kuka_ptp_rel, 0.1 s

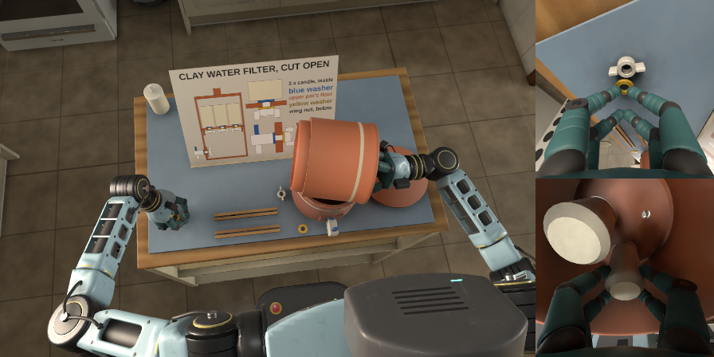R joints 5 36 -19 105 131 -69 115, 391 -62 1089, -5 99 13, -38 10 -92, 34, tips 19 -25 130, 19 26 131, -19 24 131, -19 -24 130. L joints 19 68 -39 91 -94 75 -8, 396 367 866, -10 -29 -95, 95 -31 0, 7, tips 18 11 130, 19 -12 131, -19 -6 131, -19 5 131. Torso joints 791. Base. Camera 116 150 1941, 32 -3 -95, -11 -99 0

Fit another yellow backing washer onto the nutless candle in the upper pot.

R: GRIP(19.4)
R: SET_index({index_x 0.0, index_y -0.1, index_z 1.0})
R: SET_middle({middle_x 0.0, middle_y -0.1, middle_z 1.0})
R: SET_ring({ring_x 0.0, ring_y 0.1, ring_z 1.0})
L: PTP_REL {A1 0.02, A2 0.47, A3 0.19, A4 0.68, A5 0.28, A6 0.21, A7 0.40}
L: GRIP(0.0)
